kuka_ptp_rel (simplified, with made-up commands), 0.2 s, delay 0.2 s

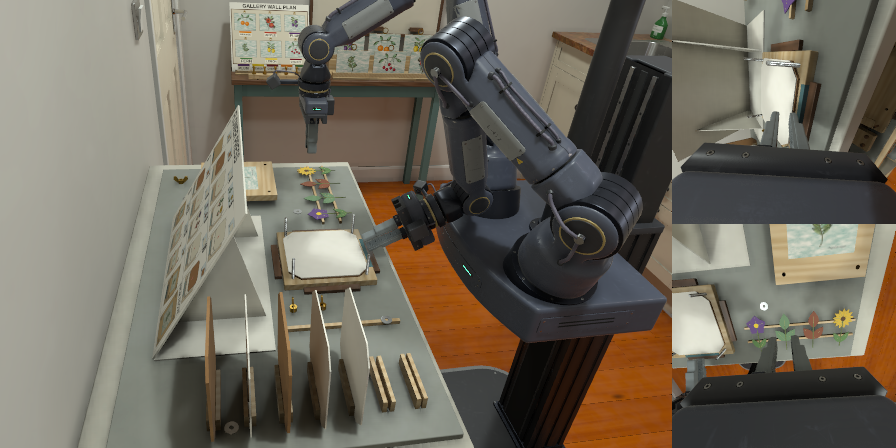R joints -17 21 -25 101 -13 57 1, 443 -277 160, 0 0 -100, -2 -100 0, 20. L joints -49 67 13 132 -118 83 79, 354 -35 55, 88 -2 -47, -47 1 -88, 14. Torso joints 533. Base. Camera 635 825 656, -20 -82 -53, -98 19 7

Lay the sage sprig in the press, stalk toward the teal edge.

R: PTP_REL {A1 0.12, A2 -0.36, A3 -0.19, A4 2.13, A5 -0.37, A6 -1.84, A7 0.21}
L: PTP_REL {A1 -0.34, A2 -2.03, A3 0.93, A4 0.73, A5 1.43, A6 -0.30, A7 -1.17}
